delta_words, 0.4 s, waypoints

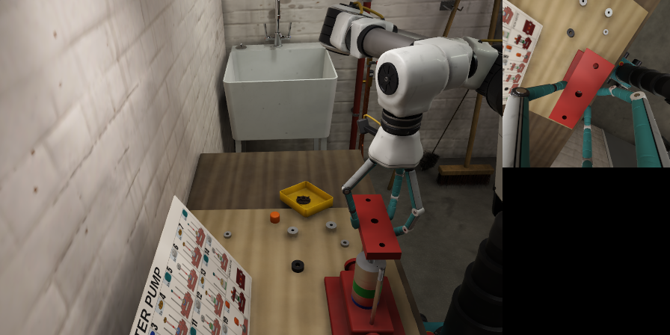R 221 514 563, 1 100 1, 100 -1 -4, 54, tips 0 -49 199, 20 16 197, -21 15 197. Camera 788, -3 56 83, 100 5 0

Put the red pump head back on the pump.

R right 3 down 17 near 7 tipaway 0 close 15t500534494i502477496m498478497
